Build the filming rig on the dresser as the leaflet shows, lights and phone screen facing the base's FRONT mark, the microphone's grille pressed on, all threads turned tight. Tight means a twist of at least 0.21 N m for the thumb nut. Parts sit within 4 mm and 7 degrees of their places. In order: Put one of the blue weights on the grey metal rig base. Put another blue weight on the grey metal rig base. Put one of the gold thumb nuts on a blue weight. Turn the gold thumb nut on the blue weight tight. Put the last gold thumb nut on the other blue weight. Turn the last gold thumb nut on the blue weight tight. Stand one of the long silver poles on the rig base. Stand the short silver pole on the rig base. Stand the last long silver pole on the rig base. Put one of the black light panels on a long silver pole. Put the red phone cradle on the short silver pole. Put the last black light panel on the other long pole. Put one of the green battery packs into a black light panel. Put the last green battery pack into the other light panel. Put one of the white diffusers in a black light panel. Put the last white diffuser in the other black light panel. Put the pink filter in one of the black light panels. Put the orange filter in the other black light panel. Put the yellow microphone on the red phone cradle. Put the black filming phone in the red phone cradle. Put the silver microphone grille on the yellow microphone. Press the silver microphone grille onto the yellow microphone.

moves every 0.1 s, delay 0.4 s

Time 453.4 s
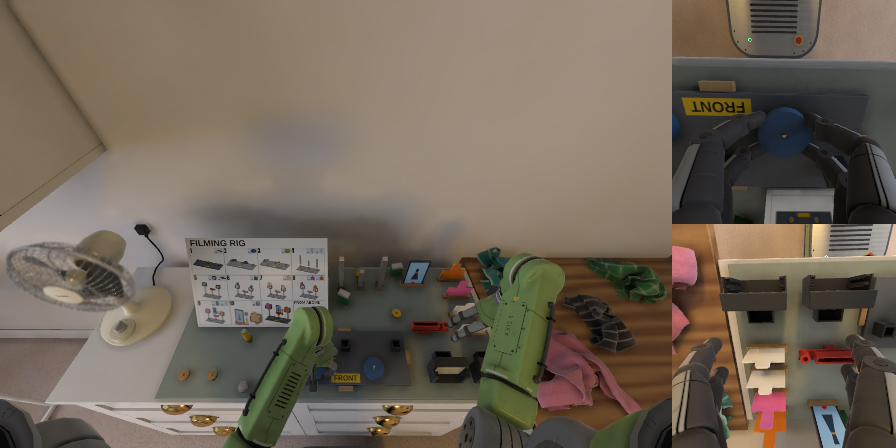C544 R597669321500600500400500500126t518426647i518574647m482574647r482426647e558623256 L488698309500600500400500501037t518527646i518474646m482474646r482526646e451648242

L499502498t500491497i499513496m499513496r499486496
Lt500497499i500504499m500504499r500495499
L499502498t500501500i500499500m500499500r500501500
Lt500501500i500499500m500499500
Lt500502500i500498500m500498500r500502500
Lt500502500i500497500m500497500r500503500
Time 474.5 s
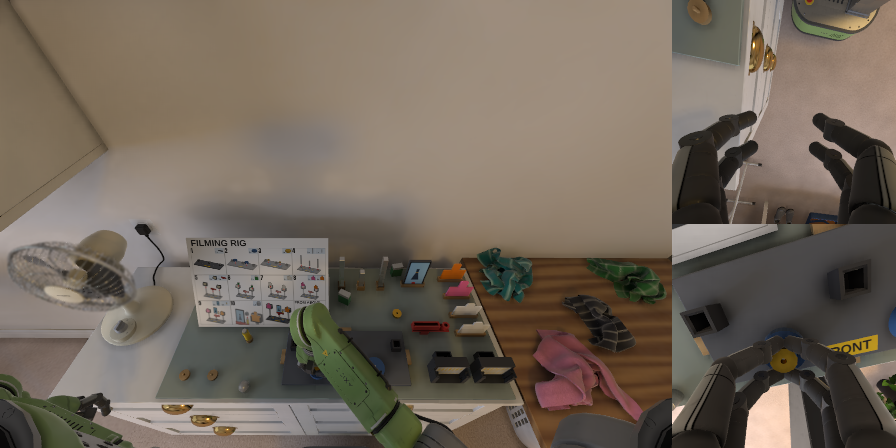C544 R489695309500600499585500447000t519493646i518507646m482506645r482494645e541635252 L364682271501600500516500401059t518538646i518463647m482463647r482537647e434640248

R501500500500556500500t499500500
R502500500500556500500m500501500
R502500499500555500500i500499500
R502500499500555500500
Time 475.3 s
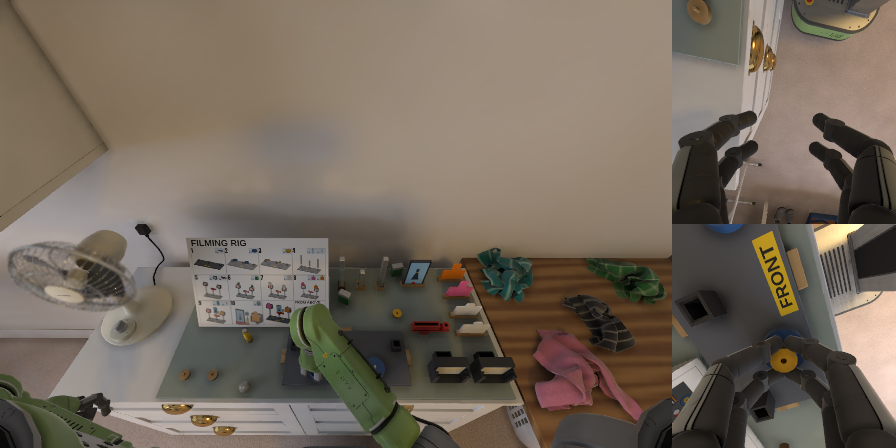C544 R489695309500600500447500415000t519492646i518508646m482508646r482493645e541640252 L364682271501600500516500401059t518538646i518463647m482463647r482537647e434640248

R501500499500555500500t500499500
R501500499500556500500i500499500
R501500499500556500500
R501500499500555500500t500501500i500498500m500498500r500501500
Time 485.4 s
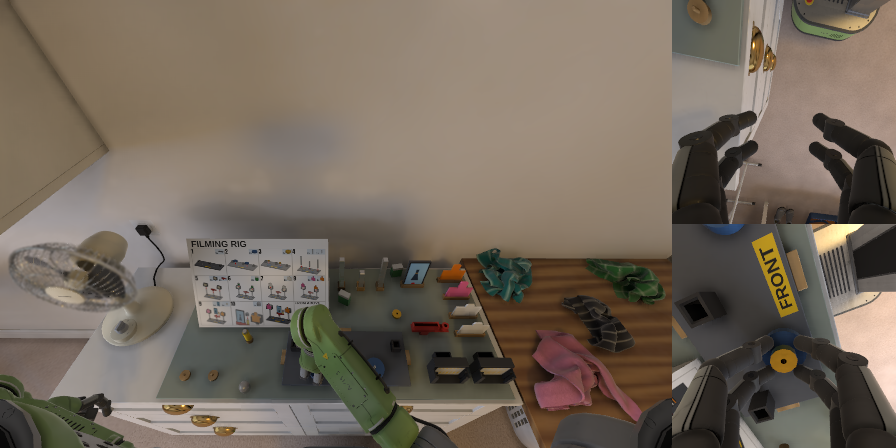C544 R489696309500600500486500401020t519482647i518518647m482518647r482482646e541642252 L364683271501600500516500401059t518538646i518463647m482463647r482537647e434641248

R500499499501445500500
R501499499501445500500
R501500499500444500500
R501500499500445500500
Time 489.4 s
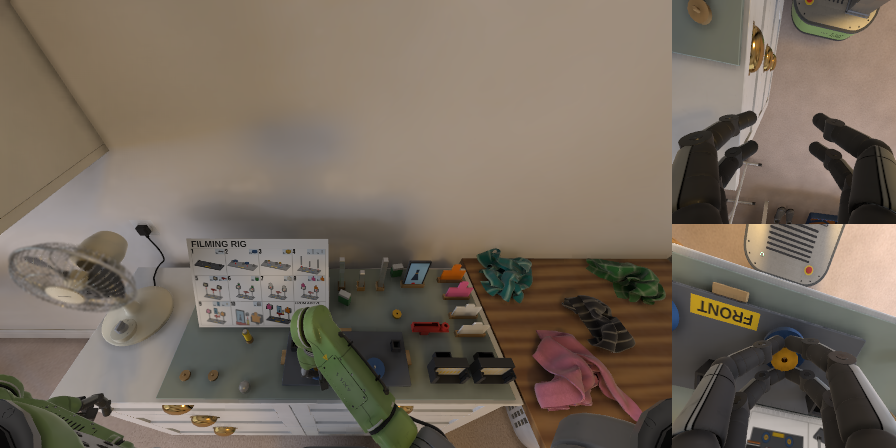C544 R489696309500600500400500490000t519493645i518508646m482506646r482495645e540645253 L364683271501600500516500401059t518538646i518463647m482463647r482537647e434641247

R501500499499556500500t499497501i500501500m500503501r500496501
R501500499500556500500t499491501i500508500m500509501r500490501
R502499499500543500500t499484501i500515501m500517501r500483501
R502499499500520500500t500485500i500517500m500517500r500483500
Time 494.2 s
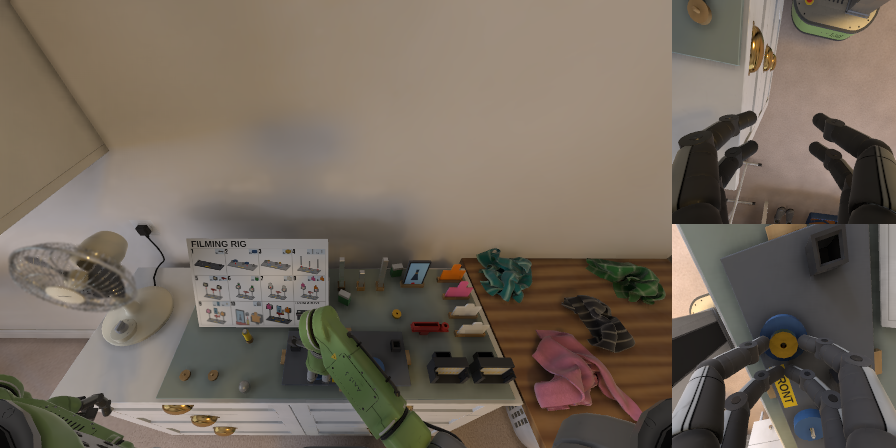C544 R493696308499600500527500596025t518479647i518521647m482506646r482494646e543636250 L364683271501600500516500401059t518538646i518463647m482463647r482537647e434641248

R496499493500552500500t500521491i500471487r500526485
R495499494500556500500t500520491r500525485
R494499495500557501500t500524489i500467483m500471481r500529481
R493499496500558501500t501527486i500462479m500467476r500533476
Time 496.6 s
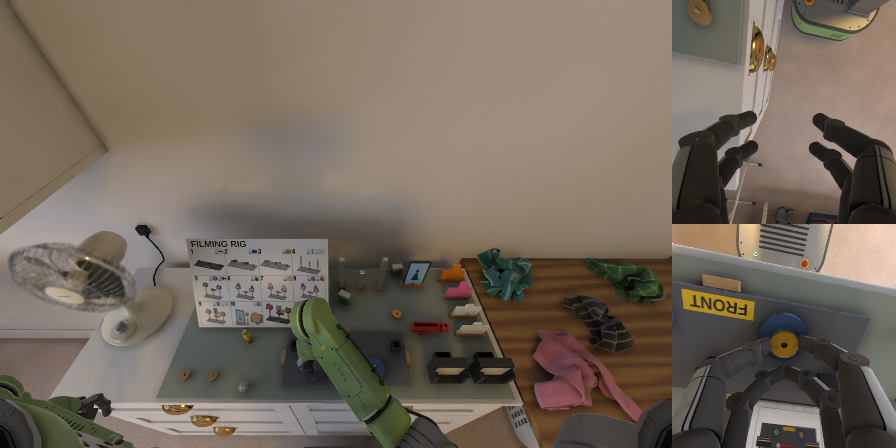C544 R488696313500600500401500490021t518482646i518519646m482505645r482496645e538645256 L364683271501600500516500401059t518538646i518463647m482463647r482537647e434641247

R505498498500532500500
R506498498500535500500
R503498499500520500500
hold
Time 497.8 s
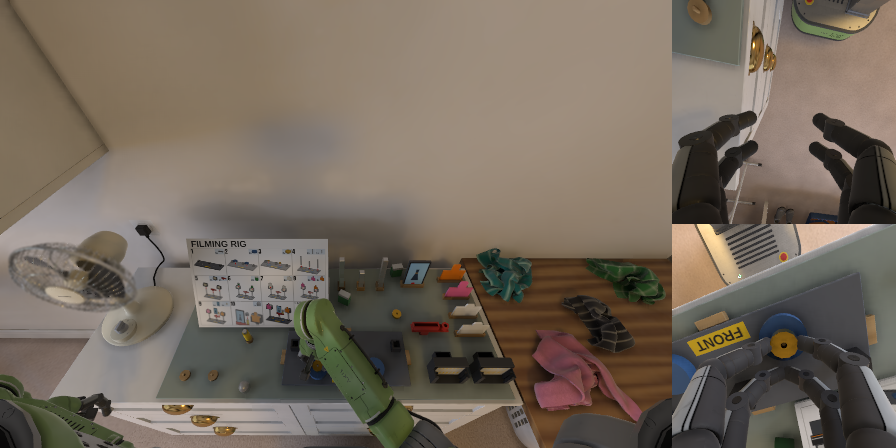C544 R490696313500600500409499541021t517482646i518519646m482505645r482496645e540646254 L364683271501600500516500401059t518538646i518463647m482463647r482537647e434641248

Rt502528485i499461477m500465474r500535474
Rt500510496i500485495m500486493r500514493
Rt499500500i500500501m500500501r500500501
Rt499499500i500501500m500501500r500499500
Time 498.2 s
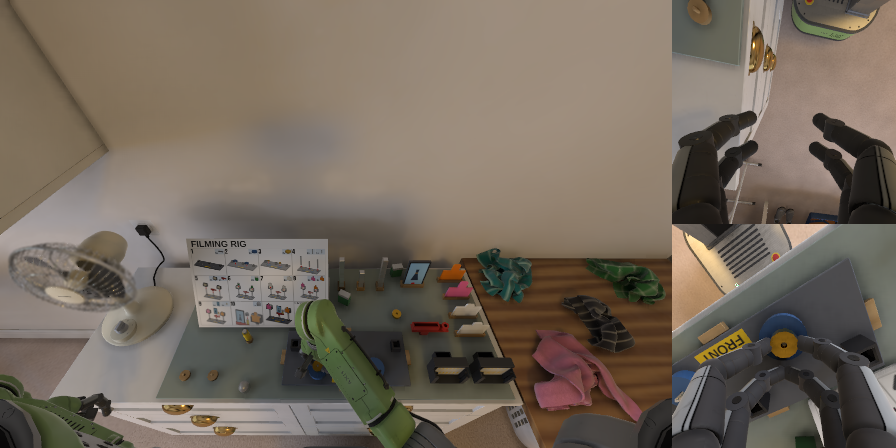C544 R491696313500600500413500549020t517482646i518519646m482505645r482496645e540646254 L364683271501600500516500401059t518538646i518463647m482463647r482537647e434641248

Rt500499499i500502499m500501499r500499499
Rt500499499i500502499m500501499r500499499
Rt501496500i500505500m500506500r500493500
Rt501492501i500507501m500515501r500485501
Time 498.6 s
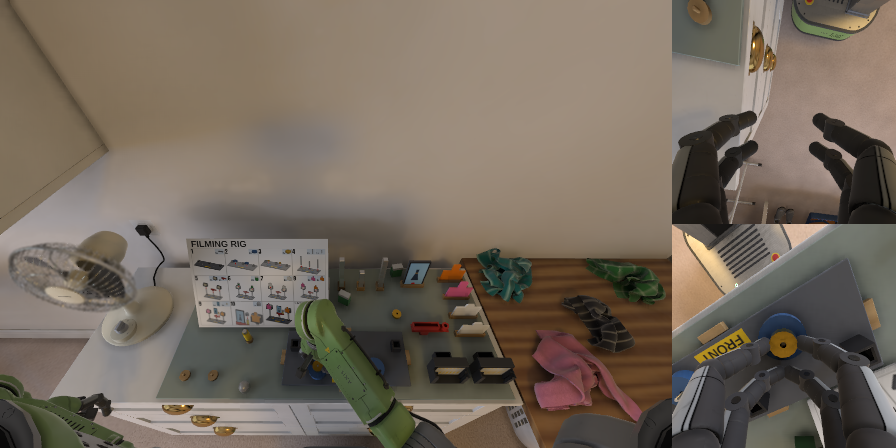C544 R491696313500600500413500549026t516479647i518520647m482507646r482493646e540646255 L364683271501600500516500401059t518538646i518463647m482463647r482537647e434641248

Rt501494500i500504500m500515501r500484501
Rt501498500i500501500m500512501
R501498499t501502500i500499500
R501489499t501503500
R502480500t500502500i500498500m500497500r500502500
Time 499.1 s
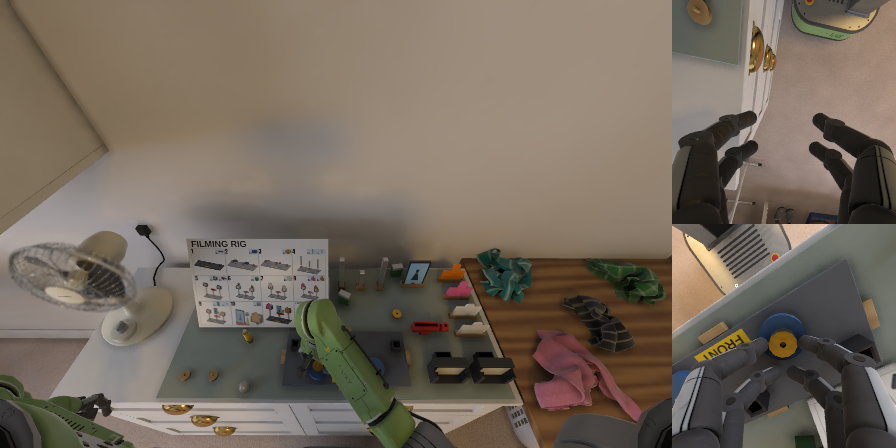C544 R491696313500600500413500549037t517473646i518526647m482516646r482484646e540646255 L364683271501600500516500401059t518538646i518463647m482463647r482537647e434641248

R505477501t500504500i500495500r500503500
R511478504500498500500t500504500
R524481512500494500500t500500501i500499500m500499500r500501500
R538485520499492500500t500506498i500491497m500490497r500510497
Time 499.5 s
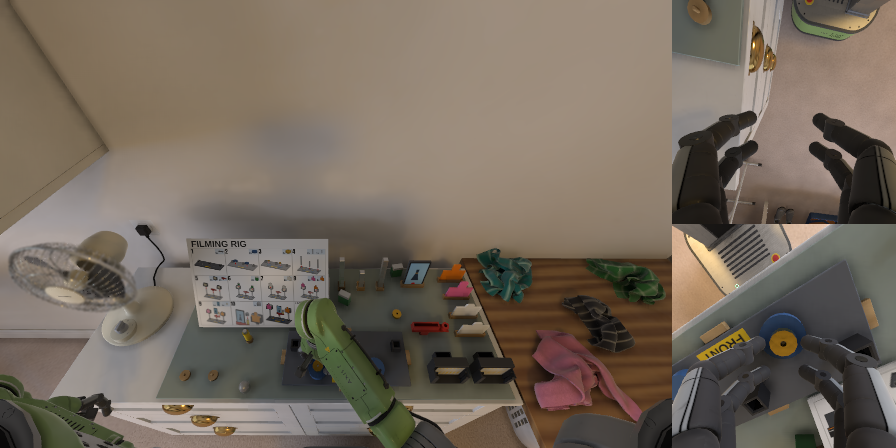C544 R491693313500600500413500549036t519474646i518526646m482524647r482476646e539646255 L364683271501600500516500401059t518538646i518463647m482463647r482537647e434641248

R547490525500490500500t500502500i500499500m500500501r500501500
R550494528500488499500t500505498i500493498m500494498r500506498
R550498528500488499500t500499501i500503502m500504501r500496502
R550500529501487499500i500503501
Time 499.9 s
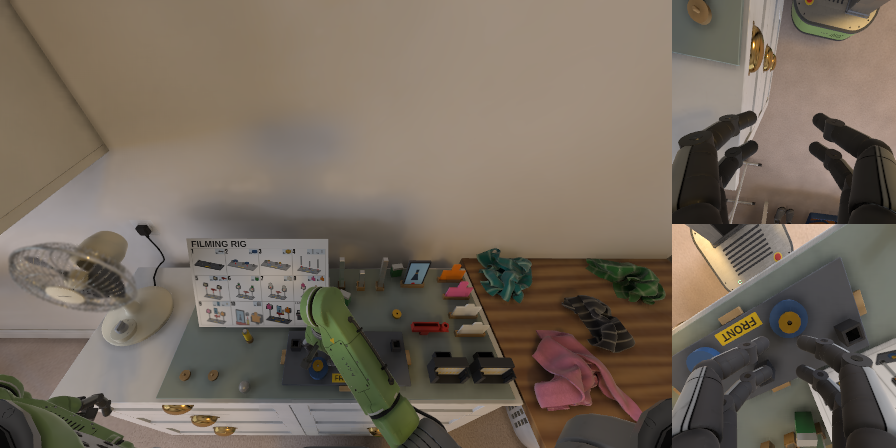C544 R498684317499600500410499544029t518477647i518522646m482521646r482479646e541643257 L364683271501600500516500401059t518538646i518463647m482463647r482537647e434641248

R550502530501487499500
R550504530500487499500
R549506530501488499500
R548509530501489499500
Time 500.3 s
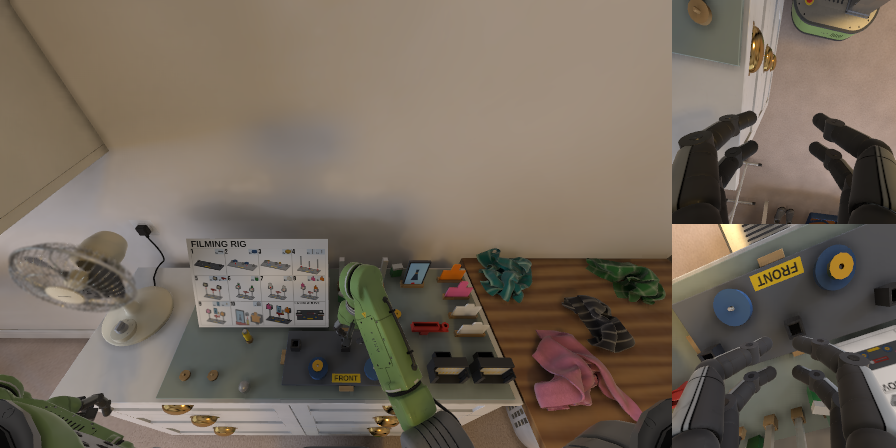C544 R522682331499600500403499525023t518480646i518519646m482519646r482481646e545641260 L364683271501600500516500401059t518538646i518463647m482463647r482537647e434641248

R541511526501491499500m500501500
R532513521501493499500
R519515512501496499500
R508516504
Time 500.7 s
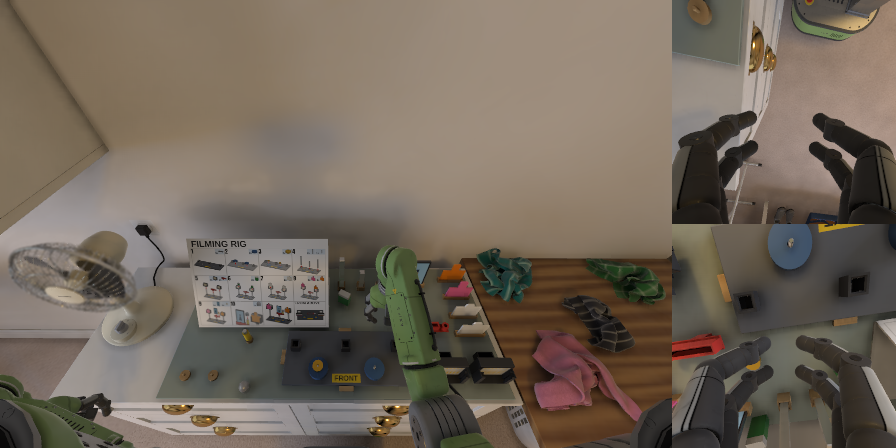C544 R541684343499600500400499510025t518479647i518521646m482520646r482480647e549639270 L364683271501600500516500401059t518538646i518463647m482463647r482537647e434641247

R501510500
hold
R500500499
hold
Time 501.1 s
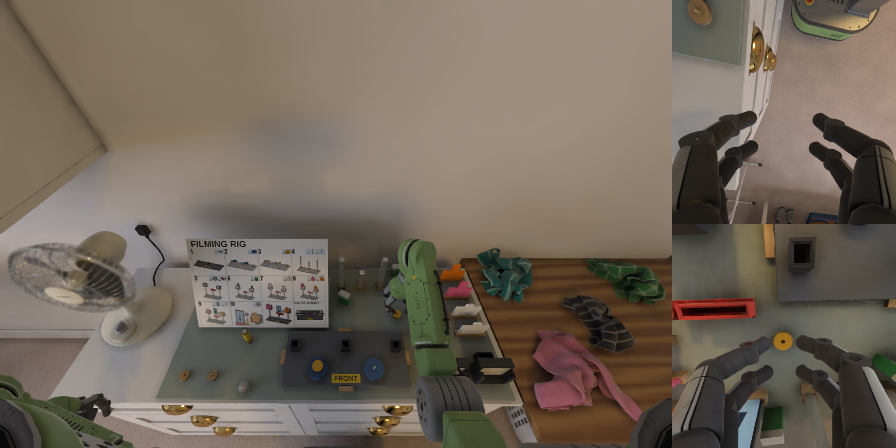C544 R552690350500600499400500501026t518479647i518521646m482521646r482480647e551639274 L364683270501600500516500401059t518538646i518463647m482463647r482537647e434641247

R501502499
R501511499
R500521499
R500524499
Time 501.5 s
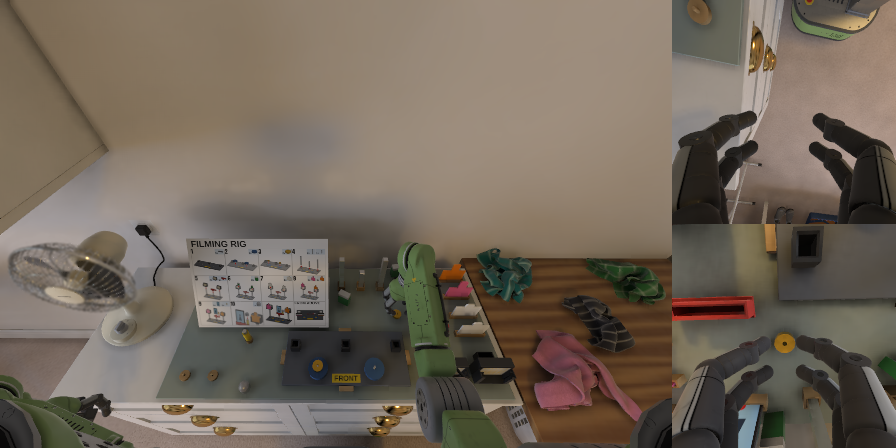C544 R552692350500600500400500501026t518479647i518521646m482521646r482480647e551639274 L364683271501600500516500401059t518538646i518463647m482463647r482537647e434641247

R500522499t500503500i500498500m500498500r500503500
R501513499t500505500i500495500m500496500r500505500
Rt500505500m500496500r500506500
Rt500505500i500495500m500496500r500505500
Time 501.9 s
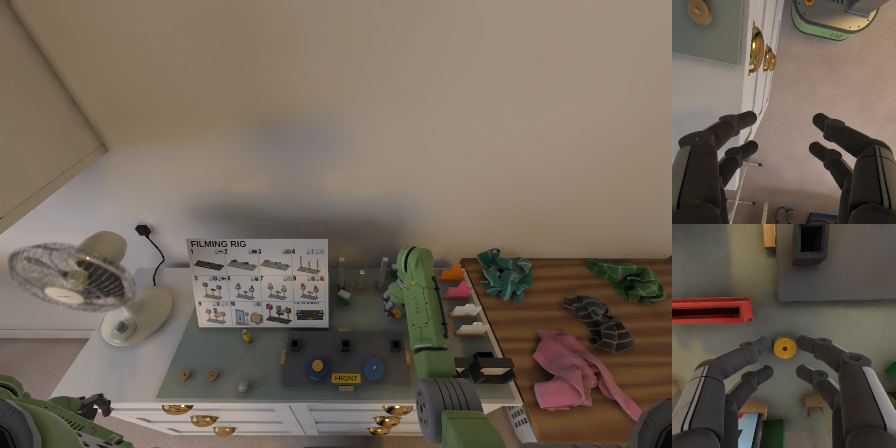C544 R552700350500600500400500501026t518479647i518521646m482521646r482480647e551641273 L364683271501600500516500401059t518538646i518463647m482463647r482537647e434641247

R500500499t500505500i500495500m500496500r500506499
Rt500505500i500495500m500496500r500506499
Rt500504500i500495500m500496500r500505500
Rm500496500r500503500
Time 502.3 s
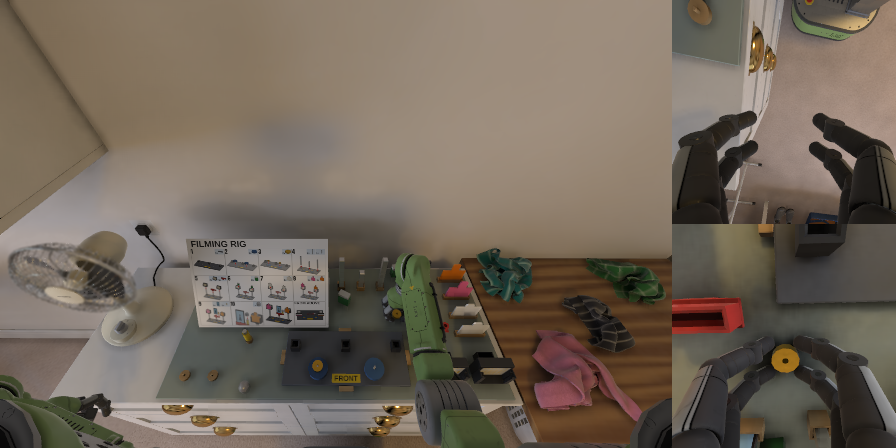C544 R552703350500600500400500501016t518484647i518517646m482518646r482483647e551641273 L364683271501600500516500401059t518538646i518463647m482463647r482537647e434641247

Ri500498500m500499500r500501500
Rt500508496i500487494m500489495r500511494
R501499499500499500500t500515493i500478489m500480490r500521489
R499490497500496500500t500515493i500478489m500480490
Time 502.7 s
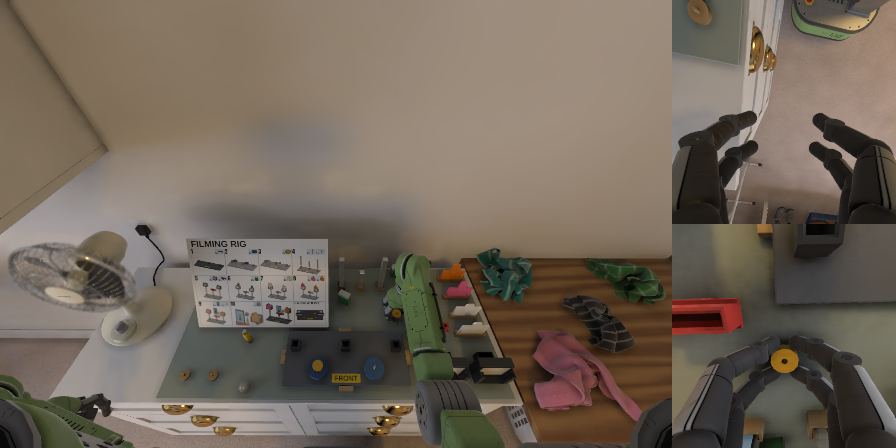C544 R552703350500600500400500501007t518489647i518513647m482513646r482489647e551641273 L364683271501600500516500401059t518538646i518463647m482463647r482537647e434641247

R496480494500492500500t500512494i500481490
R490475488500483500500t499507496i500488494m500490495r500512494
R484474480500474500500t499504498i500492496m500494497r500508497
R481476475500468500500i500491496m500493497
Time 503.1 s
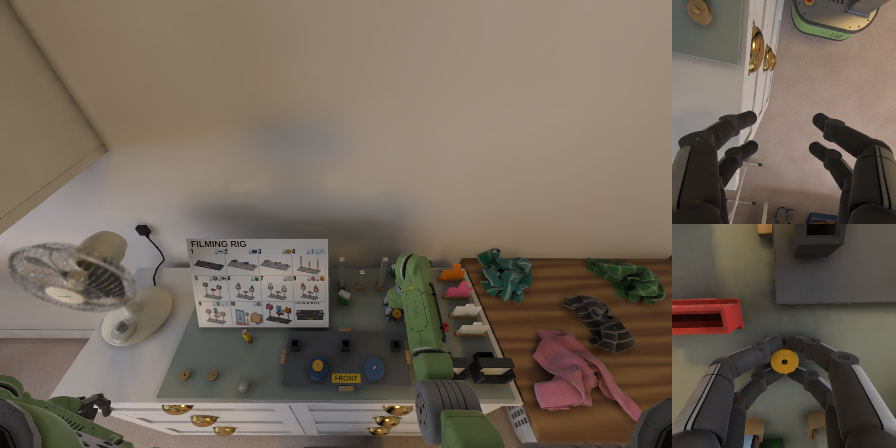C544 R552703350500600500400500500000t519494645i518507644m482507644r482494644e551641273 L364683271501600500516500401059t518538646i518463647m482463647r482537647e434641247

R481480472500465500500t500506497i500490495m500492496r500510495
R482484470499464500500i500489495m500491496
R483488469499464500500i500490495r500510495
R484491468499464500500
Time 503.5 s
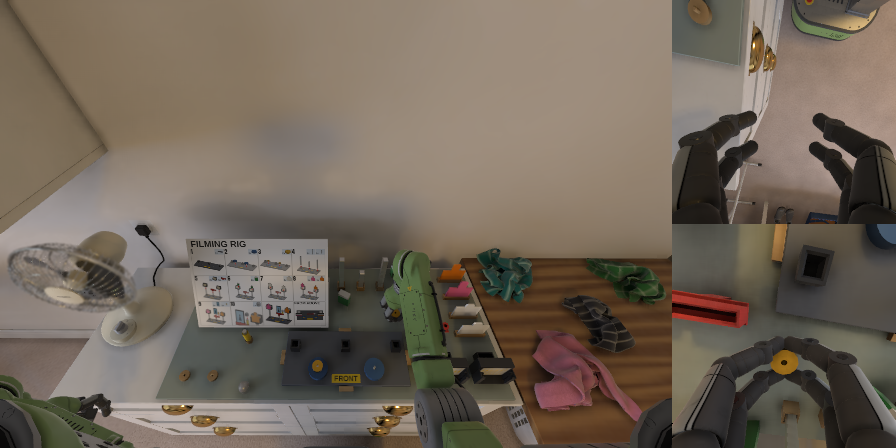C544 R547692344500600501405500470000t519494645i518507645m482507644r482494644e549641266 L364683271501600500516500401059t518538646i518463647m482463647r482537647e434641247

R484493466499464500500
R484497463500465500500
R484501461500466500500
R486506463499470500500
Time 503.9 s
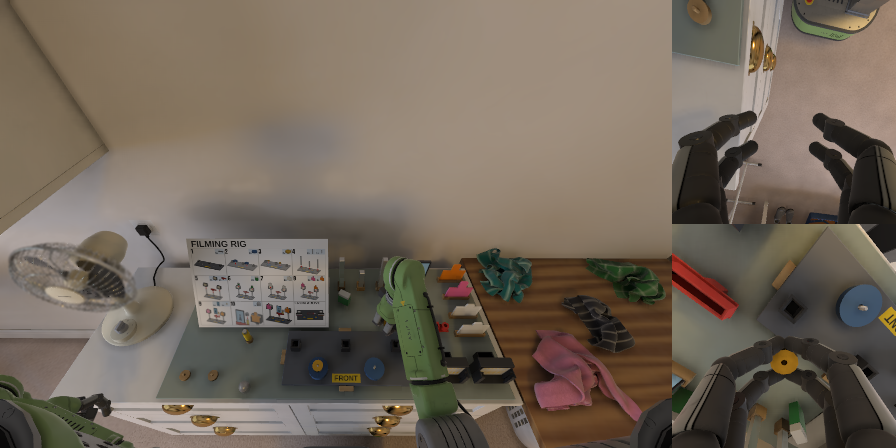C544 R538685329500600500439501421000t519494645i518507645m482507644r482494644e548640255 L364683271501600500516500401059t518538646i518463647m482463647r482537647e434641247

R488510468499476501500
R493515480499486501500
R498516493499494500500
R501510499
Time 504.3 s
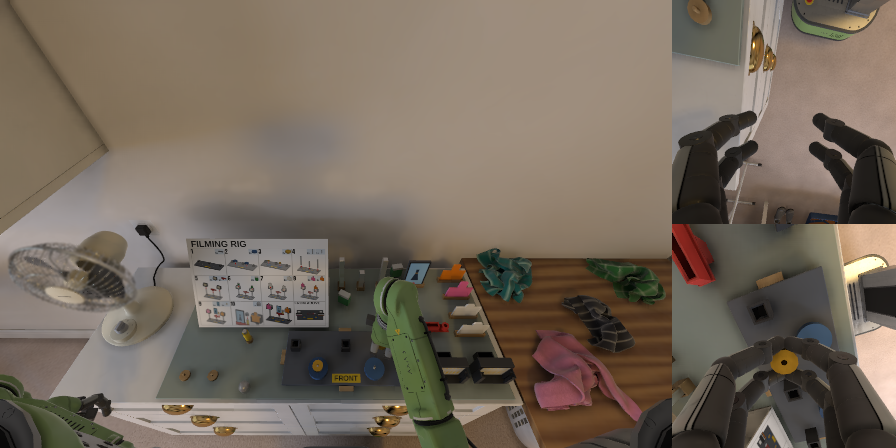C544 R530686314501600501485501401000t519494645i518507644m482507644r482494644e551639241 L364683271501600500516500401059t518538646i518463647m482463647r482537647e434641248

R501503500
hold
hold
R501504500
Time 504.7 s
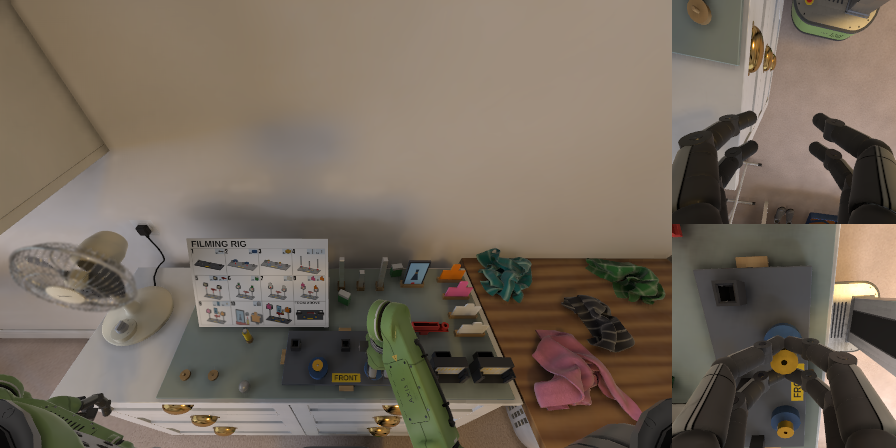C544 R528691308501600500500500400000t519494645i518507644m482507644r482494644e552640236 L364683271501600500516500401059t518538646i518463647m482463647r482537647e434641248

R501509501501501500500
R501510500
R501509500
hold
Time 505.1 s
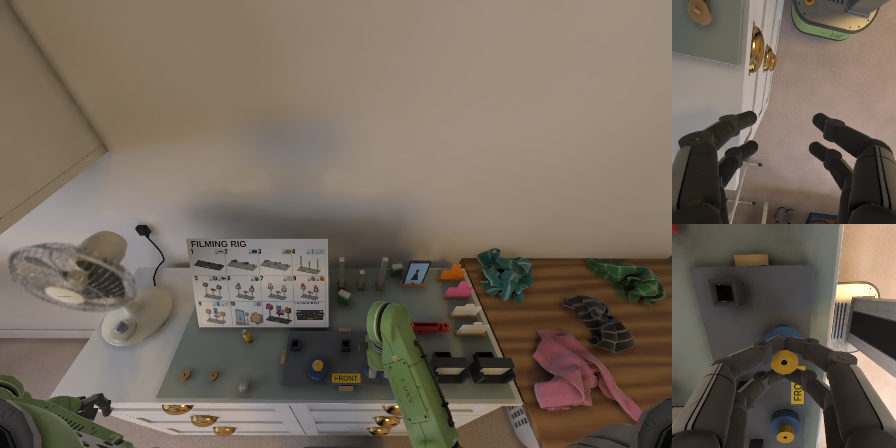C544 R528692308500600500499500400000t519494645i518507644m482507644r482494644e552640236 L364683271501600500516500401059t518538646i518463647m482463647r482537647e434641248

R501501499
hold
hold
hold
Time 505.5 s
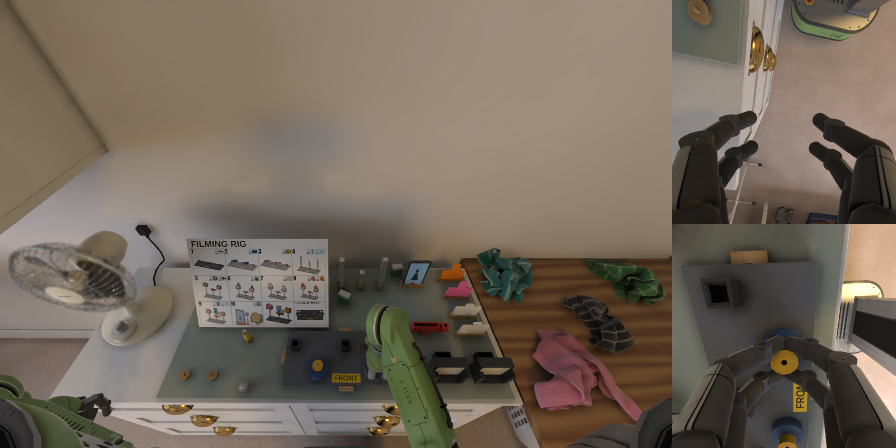C544 R528696309501600500498500400000t519495644i518507644m482507644r482494644e552641236 L364683271501600500516500401059t518538646i518463647m482463647r482537647e434641248

hold
R501500499500523500500
R501499499500547500500
R501498500500556500500t499507497i500489495m500490496r500511495
R501498500500557501500
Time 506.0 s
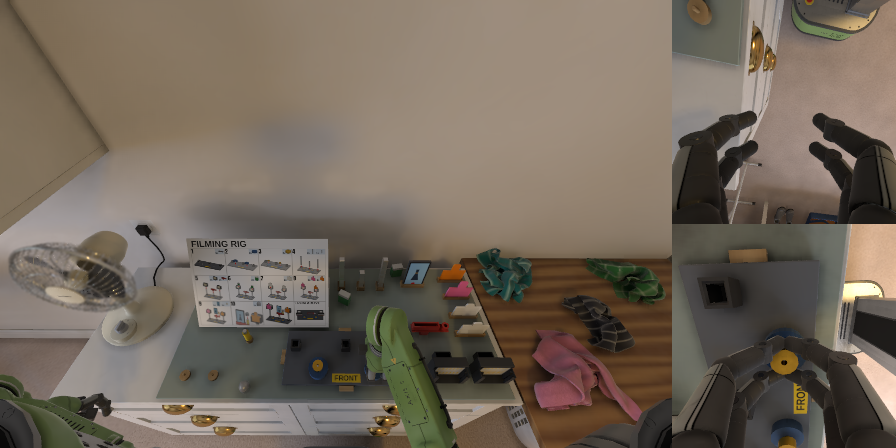C544 R528696309501600500498500400000t519495644i518507644m482507644r482494644e552641236 L364683271501600500516500401059t518538646i518463647m482463647r482537647e434641248

R501498499500557501500
R501498499500557500500
R501498499500557500500t499506498i500490496m500491496r500509496
R501498499500557500500t499505498i500491497m500492497r500508497
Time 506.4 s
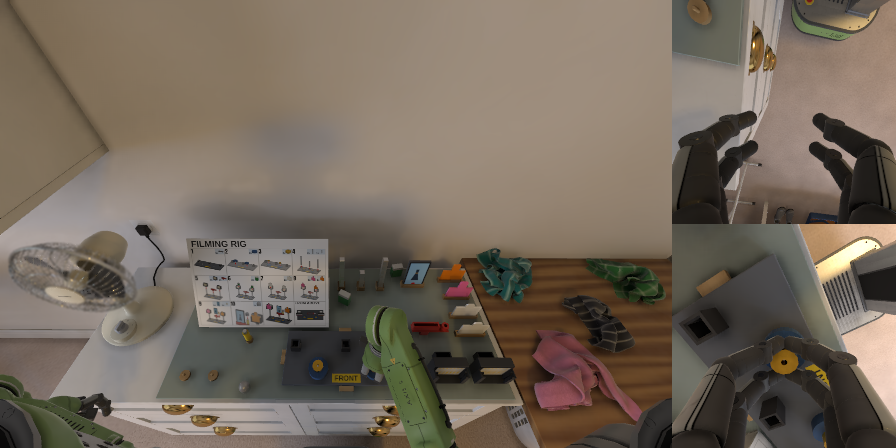C544 R528696309501600500437500422000t519495645i518507645m482507644r482494644e552644236 L364683271501600500516500401059t518538646i518463647m482463647r482537647e434641248

R501498500500557500500t499504498i500492497m500493497
R501498500500557500500t499502498i500493497m500495498r500506498
R501499500501558500500t499501499i500496498m500497499r500504499
R501499500501558500500t500501500i500497499m500498500r500502499
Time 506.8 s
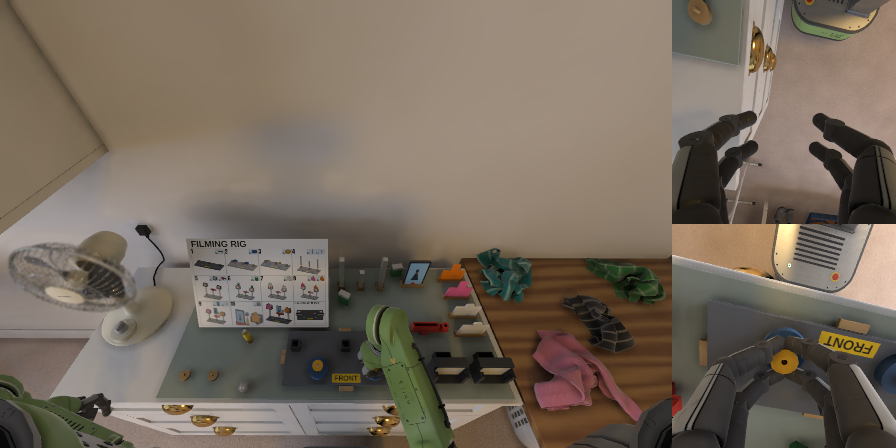C544 R528696309500600500400500498000t519495645i518507645m482507645r482494644e552646236 L364683271501600500516500401059t518538646i518463647m482463647r482537647e434641247

R501499500500557500500
R501499500500557501500
R501499499500557500500t499499500i500501500m500501500r500500499
R501499499500553500500t499493501i500507501m500506501r500494501
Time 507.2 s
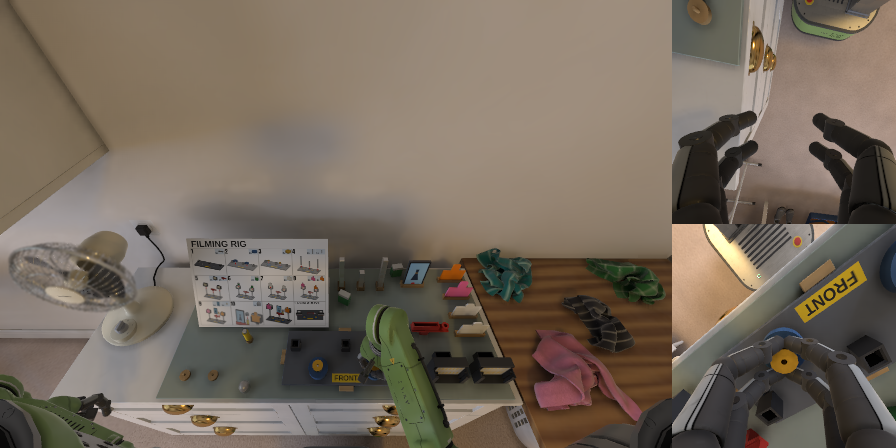C544 R528696309500600500434500575000t519493645i518507645m482508645r482494645e552647237 L364683271501600500516500401059t518538646i518463647m482463647r482537647e434641248

R501499499500533500500t499489501i500510501m500510501r500489501
Rt500490501i500511501m500509501r500489502
Rt500494500i500508501r500490501
R501500499500500500500t500498500i500503500r500496500
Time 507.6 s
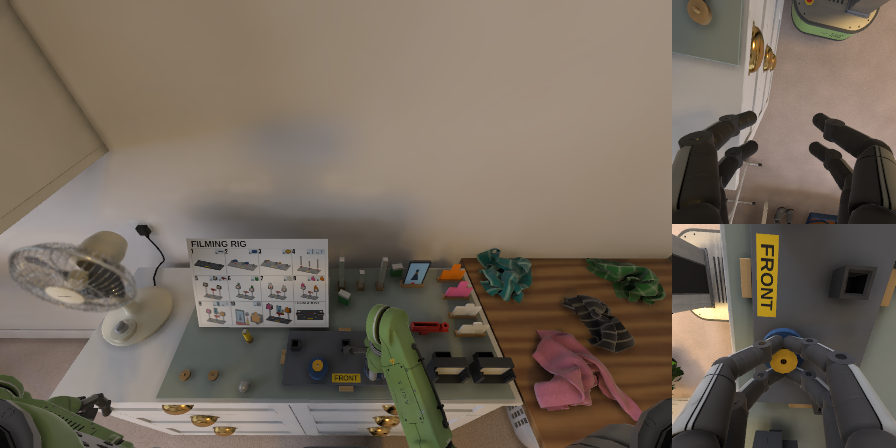C544 R528696309500600500513500599000t519492646i518507646m482508646r482493645e552649237 L364683271501600500516500401059t518538646i518463647m482463647r482537647e434641248

Rr500499500
R501500499500496500500t500501500r500501500
R501500499500477500500
R501500499500457501500
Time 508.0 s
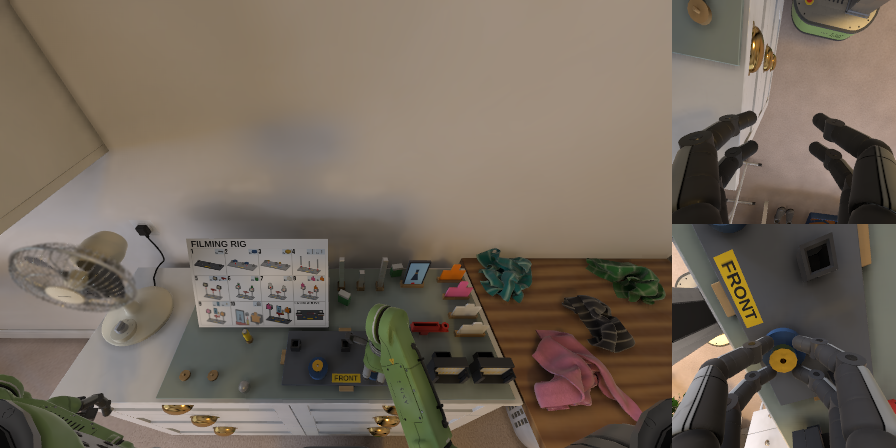C544 R528696309500600500532500595021t519481647i518518647m482518647r482481647e552649237 L364683271501600500516500401059t518538646i518463647m482463647r482537647e434641248

R501500499500447501500
R501500499501445500500
R501499499501446500500
R501499499500446500500
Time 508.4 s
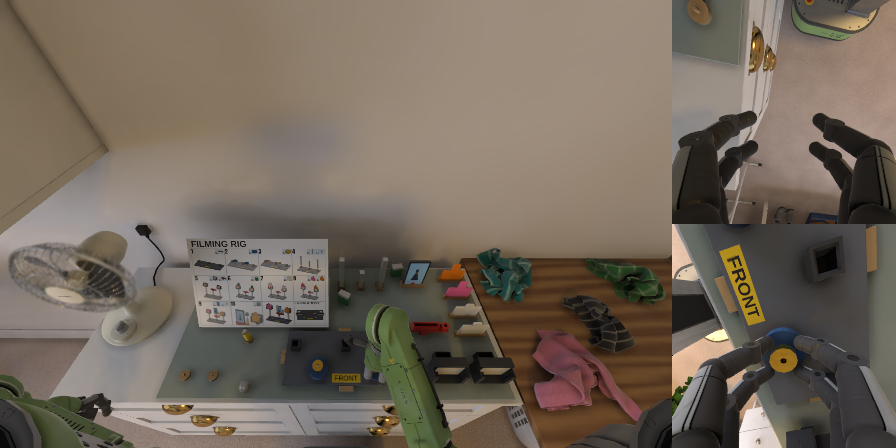C544 R529696309500600500509500600020t519482647i518518646m482518647r482481647e552648237 L364683271501600500516500401059t518538646i518463647m482463647r482537647e434641248

R501500499500445500500
R500500500500445500500
R501500499500446500500
R501499499500446500500
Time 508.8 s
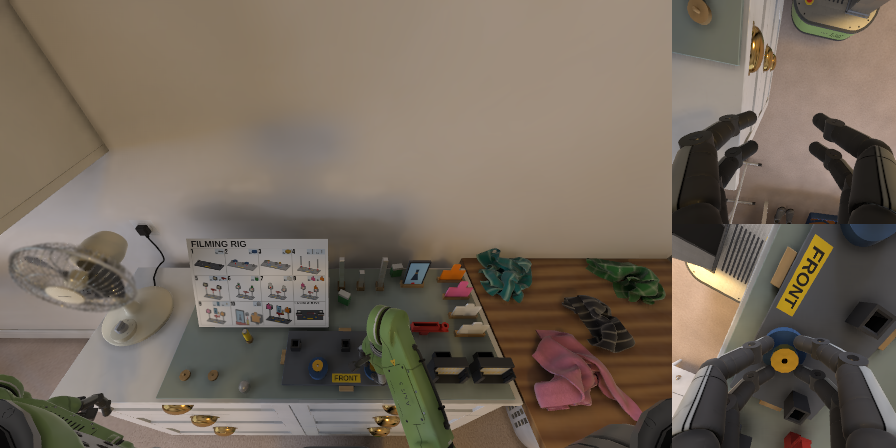C544 R529696309500600500433500574020t519482647i518518646m482518647r482482647e552647237 L364683271501600500516500401059t518538646i518463647m482463647r482537647e434641248

R501499499501445500500e501492498 Le500501500
R500500499501445500500
R501500499500446500500
R501500500500446500500
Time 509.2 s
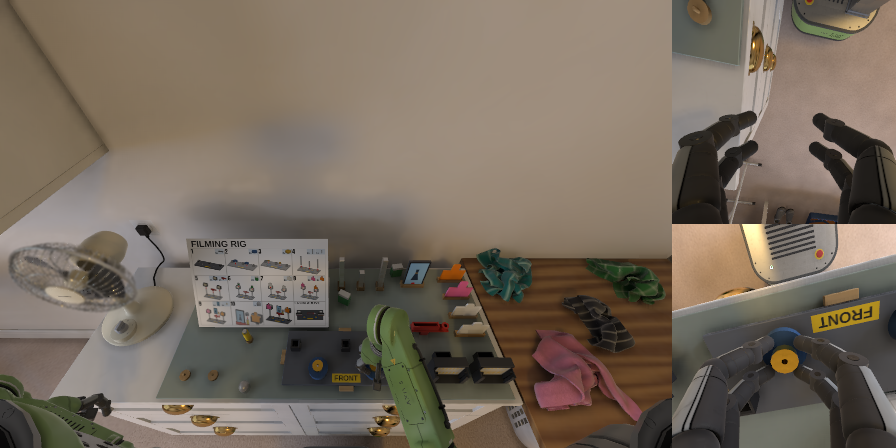C544 R529696309500600500400500491020t519482647i518518646m482518647r482482647e552646236 L364683271501600500516500401059t518538646i518463647m482463647r482537647e434641248

R501500500501446500500
R501499499501446500500
R501499499500446500500
R501500499500445500500
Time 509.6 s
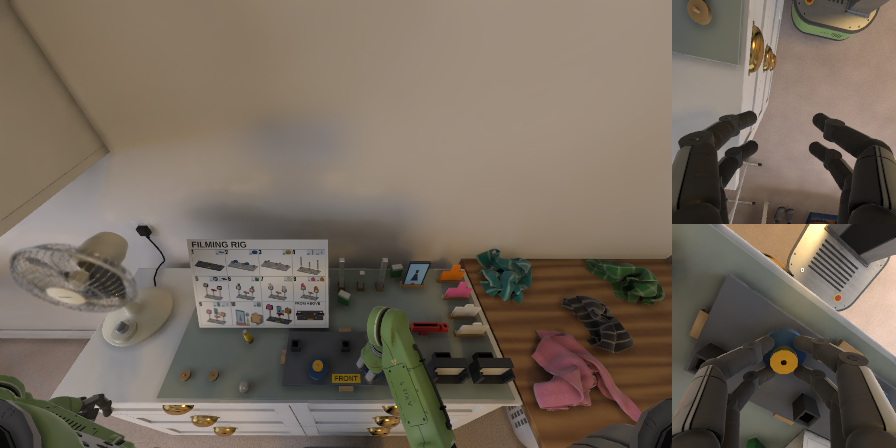C544 R529696309500600500432500427020t519482647i518518646m482518647r482482647e552644236 L364684271501600500516500401059t518538646i518463647m482463647r482537647e434642248

R501500499500445500500
R501499500501446500500
R500499500501446500500
R500500499500445500500t500503500i500498500m500497500r500503500
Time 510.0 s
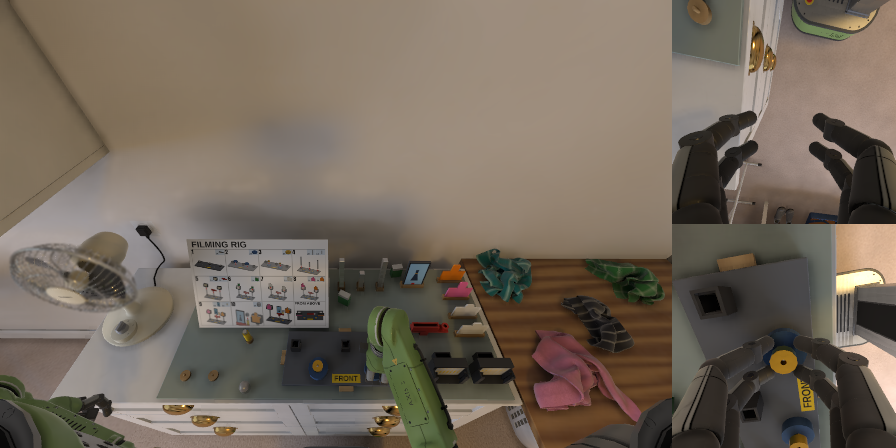C544 R529696309500600500507500400020t519482647i518518646m482518647r482482647e552642236 L364684271501600500516500401059t518538646i518463647m482463647r482537647e434642248

R501500499500445500500t500505500i500495500m500495500r500505500
R501500499501450500500t500505500m500495500r500505500
R501499500501469500500t500505500i500495500m500495500r500505500
R501500499500489500500t500504500i500495500m500495500r500505500
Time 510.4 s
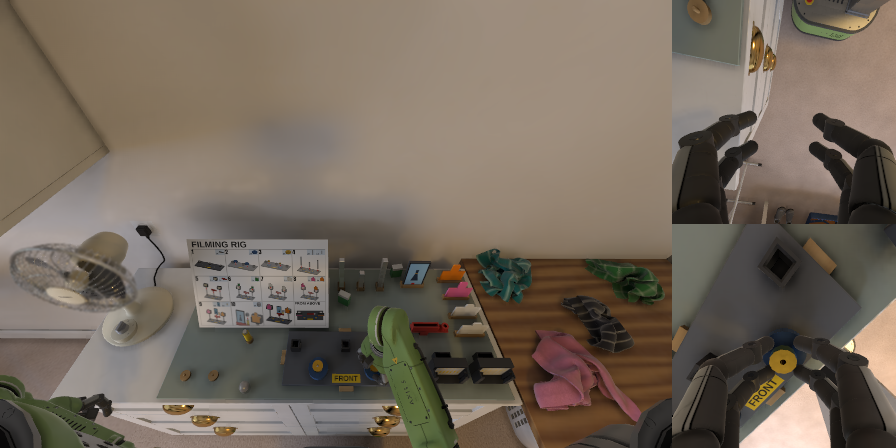C544 R528696309500600500585500447019t519483647i518518646m482518647r482482647e552639236 L364684271501600500516500401059t518538646i518463647m482463647r482537647e434642248

Rt500503498i500496498m500495498r500505498
Rt500510496i500487495m500486494r500514494
Rt500513494i500484493m500483492r500517492
Rt500513495i500484493m500484493r500516493
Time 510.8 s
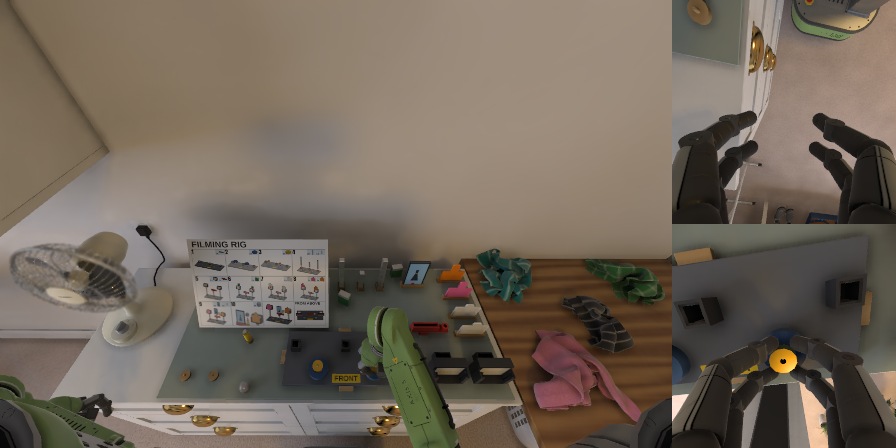C544 R529696309500600500600500492009t519488647i518513647m482513647r482487647e552638235 L364684271501600500516500401059t518538646i518463647m482463647r482537647e434642248

R501499499500512500500t499509496i500487494m500488494r500514494
R501499499500534500500t499506497i500490496m500491496r500511495
R501499499500550500500t499504499i500494498m500493498r500508497
R501499499500555500500t499503499i500495498m500495498r500507497
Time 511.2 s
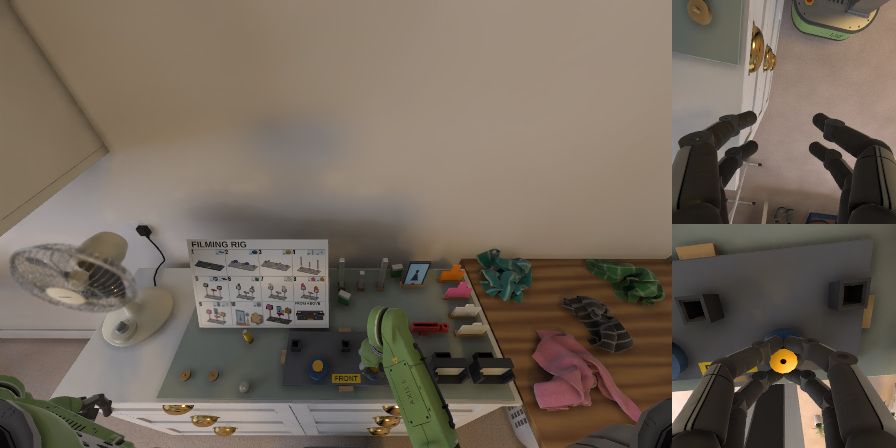C544 R529697308500600500600500492000t519494645i518507645m482505644r482493645e552638235 L364684271501600500516500401059t518538646i518463647m482463647r482537647e434642248

R501499500500555500500t499502499i500496498m500495498r500506498
R501499500500555500500t499502499i500497499m500496499r500505498
R501499500500555500500t499501499i500498499m500497499r500504499
R501500500500555500500t499500500i500499500m500498500r500503500
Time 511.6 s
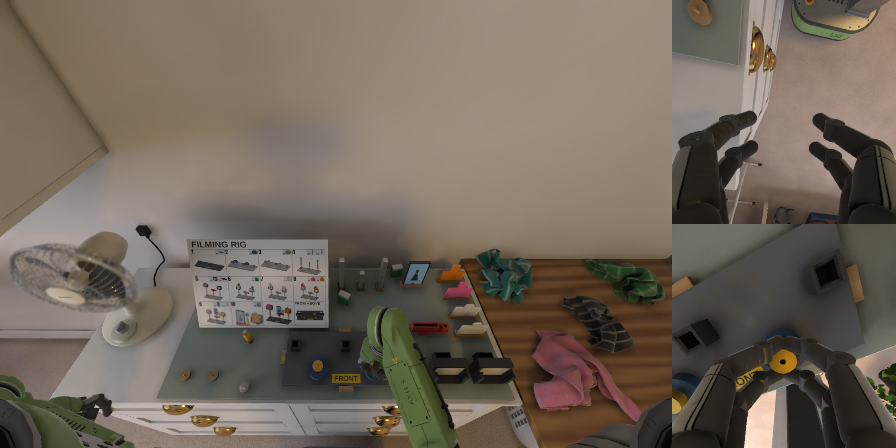C544 R529697308500600500581500441000t519494645i518506645m482506645r482493645e552640235 L364684271501600500516500401059t518538646i518463647m482463647r482537647e434642248

R502500500500555500500i500499500m500499500r500502500
R502500500500555500500i500501500r500501499
R502500499500555500500t499500500m500500499r500500499
R502500499500555500500t500499500
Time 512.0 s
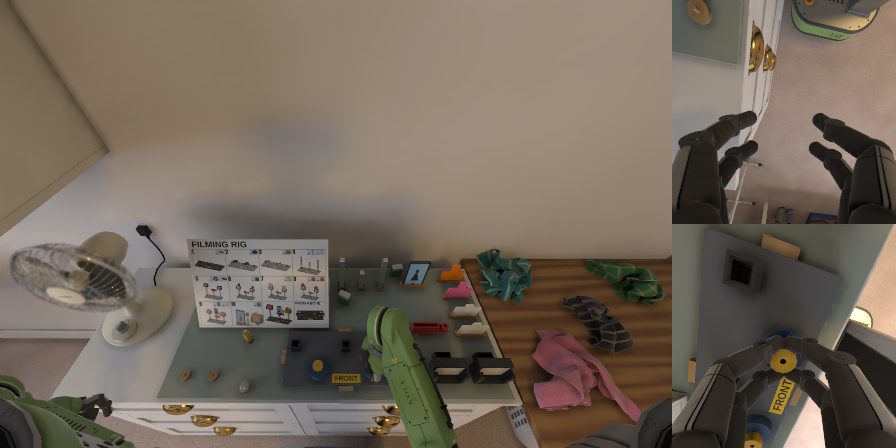C544 R528697309500600500511500401000t519493645i518507645m482507646r482493646e552642236 L364684271501600500516500401059t518538646i518463647m482463647r482537647e434642248

R502500499500555500500
R502500499500555500500m500500501r500499500
R502500499500556500500t499501500i500498500m500497500r500502500
R502500499500556500500t499503499i500495498m500494498r500505498
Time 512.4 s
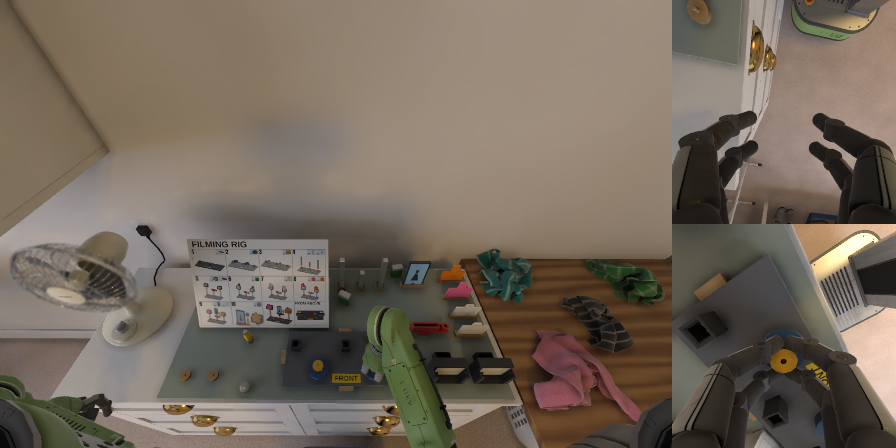C544 R529697309500600500434500425000t519493646i518508645m482508646r482493646e552644236 L364684271501600500516500401059t518538646i518463647m482463647r482537647e434642248

R501500499500555501500
R501500499500555501500t500502499i500496499m500496498r500502499
R501500499499555500500t500501500i500498500m500497499r500501500
R501500499499555500500t499500500i500499500m500498499
